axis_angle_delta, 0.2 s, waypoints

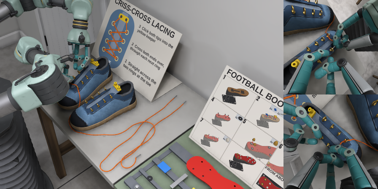R 448 110 99, 49 26 -83, -53 -67 -52, 7, tips 0 24 111, 6 2 145, -4 2 145. L 481 143 121, -27 -50 -82, -80 -36 48, 21, tips 0 -28 101, 11 -7 146, -12 -7 146. Base. Camera 460 -954 1000, 18 69 -70, 97 -26 0

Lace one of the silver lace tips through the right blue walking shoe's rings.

right position: 0.4 0.6 -0.2; rotation: 0.62 -0.62 -0.48 12.2; gripper: 1.8; thumb: 0.0 0.0 0.0; index: -1.8 -0.6 -1.1; middle: 1.9 0.0 -1.1
left position: 0.0 0.1 0.1; rotation: -0.08 -0.99 -0.14 0.3; gripper: 2.2; thumb: 0.0 0.0 0.2; index: 0.0 0.0 0.0; middle: -0.1 -0.1 0.0
base: 0.0 0.1 0.0
